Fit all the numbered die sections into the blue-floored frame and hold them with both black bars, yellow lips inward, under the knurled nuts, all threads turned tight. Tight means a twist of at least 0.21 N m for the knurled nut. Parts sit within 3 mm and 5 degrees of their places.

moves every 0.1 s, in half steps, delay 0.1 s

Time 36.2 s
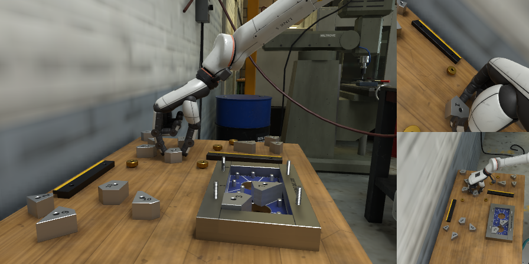C512 R483554447497600500400497501016t521539676i521592678m509561602r486557591l470556581e599445404

Rr500500496
Rm500500496r500501496l500501497
Rm500500496r499501496l500501497
hold
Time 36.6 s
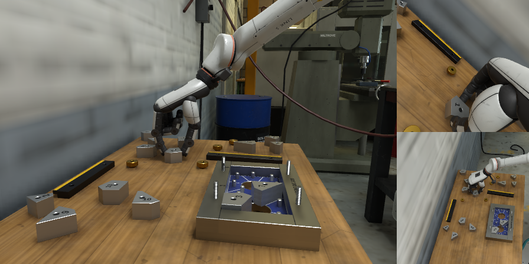C512 R483554447497600500400497501016t521540676i521592678m509561597r486557586l470557577e599445404

R502496499m500500496r499501496l500501497
hold
R502494499m500501497l500501498
Rm500502498r500502498
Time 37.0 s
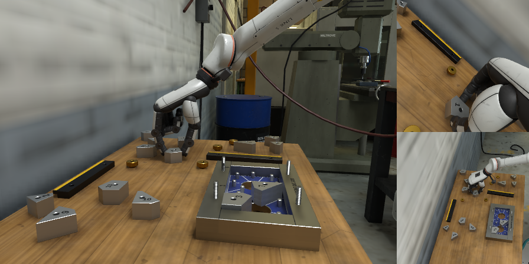C512 R483554447497600500400497501016t521540676i521592678m510561592r486558581l469559574e599445404

hold
hold
hold
R500492500
R502484499
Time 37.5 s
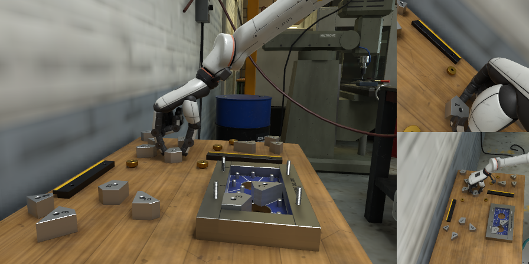C512 R483554447497600500400497501017t521540676i521592678m510563590r486560580l469559573e599445404

R501470498
R505448495500498500500
R507428488500494500500
R518426466500484500500
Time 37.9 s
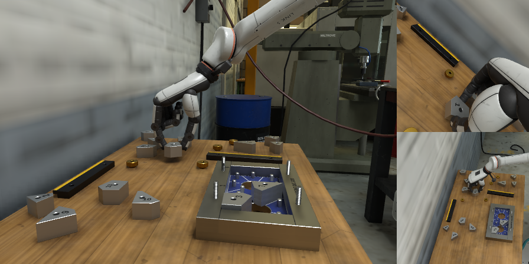C512 R483548447497600500400497500017t521540676i521592678m510563590r486560580l469559573e601443403

R531436440499472498500
R546458411499460498500
R553478392499450498500
R557492383498444499500
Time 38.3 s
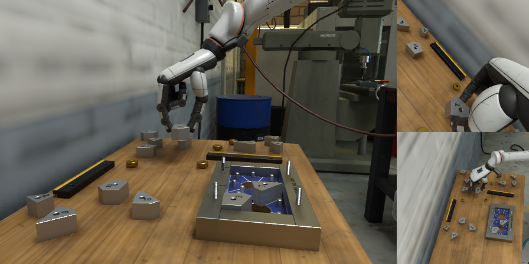C512 R489535435496600500402497481017t521540676i521592678m510563590r486560580l469559573e609439397

R556496385498444499500
R556498385497444497500
R558498385497446497500
R558500385495446497500
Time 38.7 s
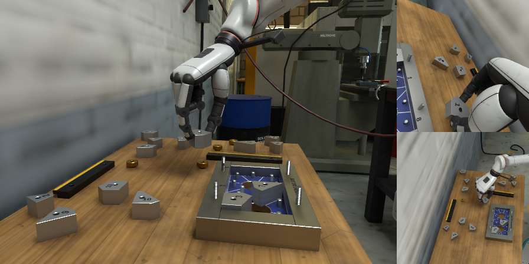C512 R501534410496600500418497443017t521540676i521592678m510563590r486560580l469559573e616435391

R556498387495446497500
R549498399496452495500
R543500414496458495500
R530510442497470497500
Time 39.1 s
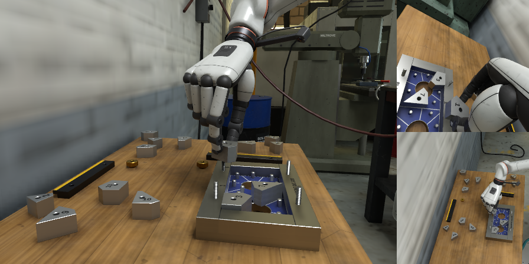C512 R512534386497600499446498416017t521540676i521592678m510563590r486560580l469559573e620434387

R518518466497484497500
R510520485495492497500
R505516496
R502508501
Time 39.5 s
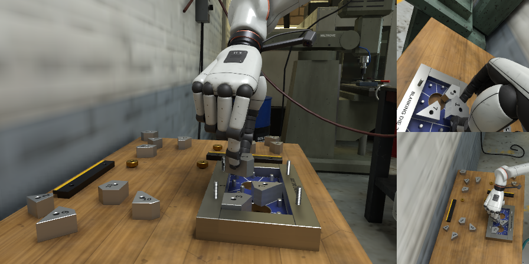C512 R516538377499600498459497409017t521540676i521592678m510563590r486560580l469559573e619434386

hold
hold
hold
R502498501
R501502502500502500500
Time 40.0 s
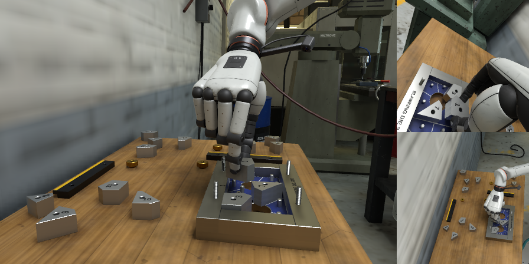C512 R516539377500600497460497409017t521540676i521592678m510563590r486560580l469559573e618435386

R501506502
R501508502
R502508501
R502508501
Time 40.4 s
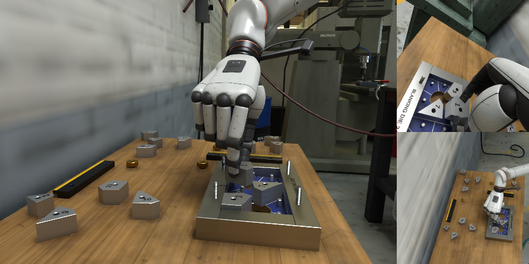C512 R516541377500600497459497409017t521540676i521592678m510563590r486560580l469559573e617435387

R502508501
R504506499
R506504498
R504504499
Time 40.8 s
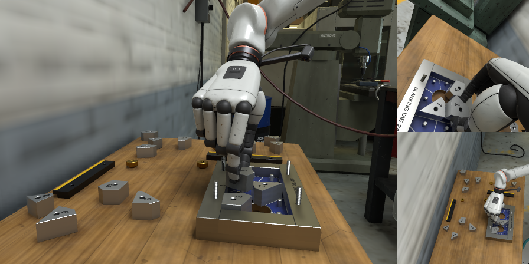C512 R517544377500600497459497409017t521540676i521592678m510563590r486560580l469559573e616435387

R502504501
R502506501
R502506501
R502506499
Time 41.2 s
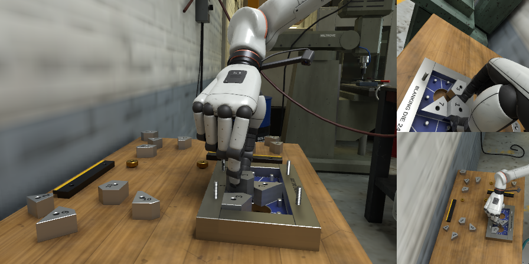C512 R517546377500600496459497409017t521540676i521592678m510563590r486560580l469559573e616435387

R502506499
R502508501
R502508501
R502506501
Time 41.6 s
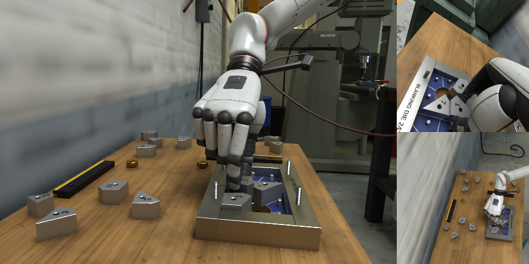C512 R517548377500600497459497409017t521540676i521592678m510563590r486560580l469559573e615435387

hold
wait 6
R502498501t501514497i502486497
R502496501t500501500i500499500
R502494501t500499500i500501500
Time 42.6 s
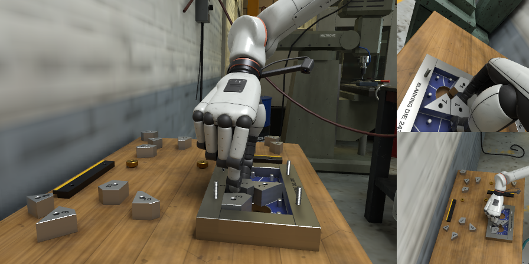C512 R517549377500600496459497409017t521539676i521593678m510563590r486560580l469559573e614436387

R501490502t500498500i500501500
R502484501t500498500i500501500
R502476499t500498500i500502500
R500460500t500495500i500506500m500498504r500498503l500499502
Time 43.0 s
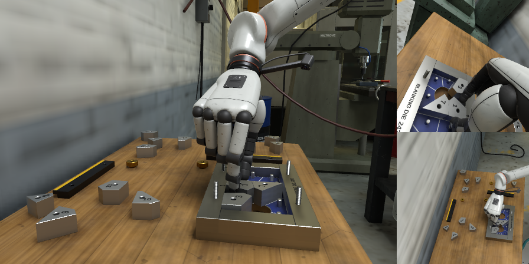C512 R517547377500600497459497409021t521537677i521594678m510563590r486560580l469559573e615435387

R492450500500502500500m500496506r500498509l500499505
R470458498500506500500m499499512r500498508l500498504
R443476495500510500500m499500509l501498507
R413492493500514500500m500502506r500500503
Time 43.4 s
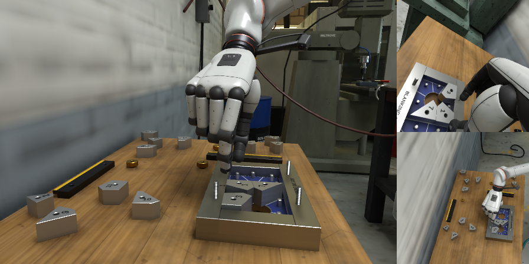C512 R512538377499600497456497410027t521533676i521600678m509560599r486557588l469557577e617435387

R392496492500518500500m500500503r500500503l500501504
R379498490501520502500m500501503r500500503l501500502
R377498490499522504500m500501503r500500503l501500502
R378498488499522504500r500500503
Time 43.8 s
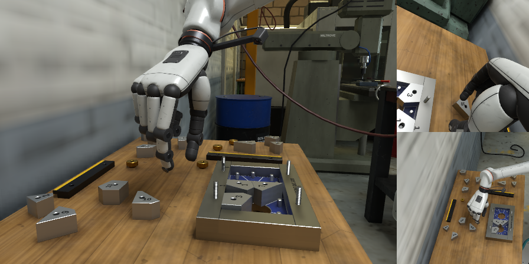C512 R487538375501600497444498417027t521532676i521601679m509561604r486557591l469557583e601440388

R377496490500522506500l500499501
R376496488502522506500l500499501
R379496490502520506500
R383498489500520506500
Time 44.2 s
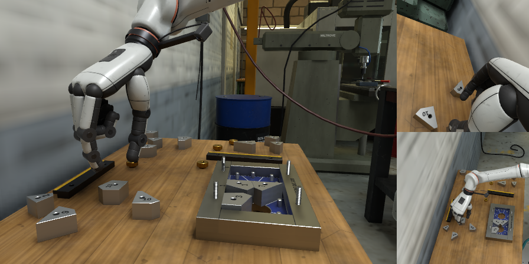C512 R461538372501600498432499427028t521532676i521601679m509562605r486557594l469556584e583451388

R390498493500520506500
R407500492500516506500
R424506494500512506500
R449520497502510506500
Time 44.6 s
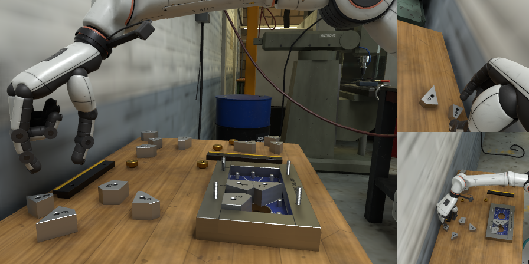C512 R438538370500600498423499436028t521532676i521601679m509562605r486557594l469555584e566469388

R475534499
R494532500
R499530502
R501520502l501500500
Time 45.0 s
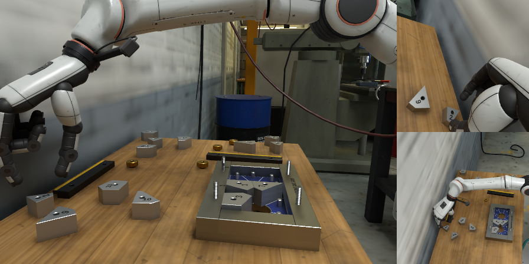C512 R433544370497600499421497439028t521532676i521601679m509562605r486557594l469556585e562475387

hold
hold
R504510505496500493500t500501500i500499499
R504520507
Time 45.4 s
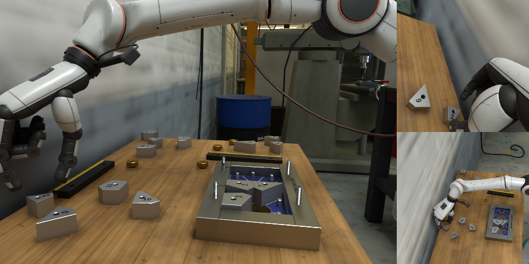C512 R433546370495600499421496439028t521532676i521601678m509562605r486557594l470556585e562475387

R505530509497500490500i500499500
R504532505
R503532503
R503526503
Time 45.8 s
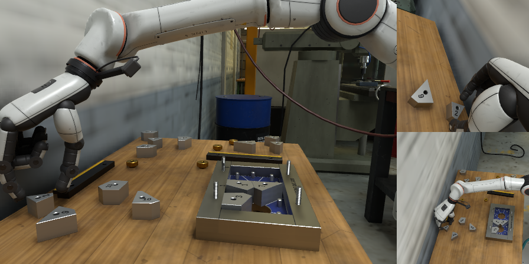C512 R433551371496600499420496440027t521533676i521600678m509562605r486557594l470556585e562475387

R503516503
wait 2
Rt500502500i500496500
Rt500504500i500494500
Rt500504500i500494500
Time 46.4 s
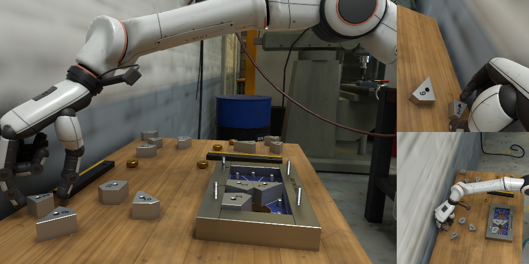C512 R433554371495600499420496440026t521534676i521599678m509562605r486557594l470556585e562475387

Rt500504500i500494500
Rt500504500i500494500
Rt500504500i500497499
Rt501500500i500496499
